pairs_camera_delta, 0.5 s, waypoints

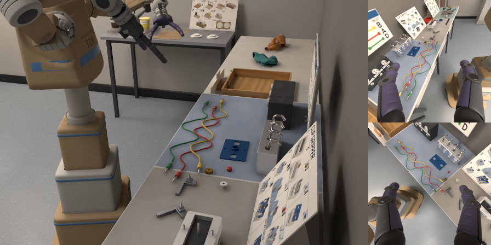R -101 -225 1218, 51 57 64, 49 42 -76, 126, tips 0 -74 146, 0 74 147. L -82 -389 1707, 17 80 -58, -98 17 -5, 126, tips 0 75 146, 0 -74 147. Base. Camera 1647, -2 -89 -46

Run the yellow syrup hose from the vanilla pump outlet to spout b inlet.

R: position x=+0 y=-1 z=+1 | L: position x=+0 y=+0 z=+1 rotation rx=+0.0 ry=+0.0 rz=+0.0 | base forward=+91 left=+33 turn_left=-6.8
